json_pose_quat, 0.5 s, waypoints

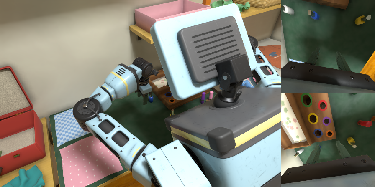R 534 -85 146, 15 1 -99, -99 2 -15, 53. L 537 100 147, 15 0 -99, -99 2 -15, 52. Base. Camera -121 397 762, 71 -32 -63, -45 -89 -7
{"right": {"position": [0.534, -0.085, 0.146], "rotation": [0.054, -0.700, 0.710, -0.049], "gripper": 0.053}, "left": {"position": [0.537, 0.100, 0.147], "rotation": [0.051, -0.699, 0.711, -0.052], "gripper": 0.052}, "base": [0.000, 0.000, 0.000]}

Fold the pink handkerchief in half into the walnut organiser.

{"right": {"position": [0.535, -0.085, 0.146], "rotation": [0.054, -0.700, 0.711, -0.048]}, "left": {"position": [0.537, 0.099, 0.147]}, "base": [-0.011, 0.087, -0.002]}
